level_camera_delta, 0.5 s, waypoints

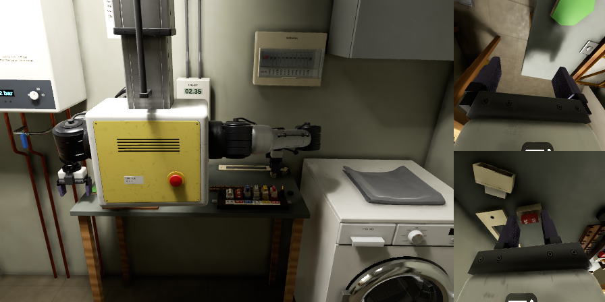R 254 649 1415, 0 100 0, 3 0 -100, 41. L -612 643 1120, 0 100 0, 100 0 6, 94. Base. Camera 698, 1 37 93, 100 -2 0

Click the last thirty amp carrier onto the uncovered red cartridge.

R499516499 L500500500 B500500500
